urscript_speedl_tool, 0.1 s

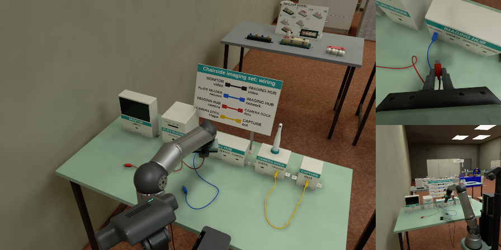R 69 937 1049, -2 91 42, 100 1 2, 16. Base. Camera 1071, 0 59 81, 100 0 0

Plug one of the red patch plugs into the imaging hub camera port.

speedl(in_tool([-0.055, 0.211, -0.013, -0.31, 0.03, 0.61]), a=5)
rq_move(235)
set_base([0.000, 0.000, 0.00])
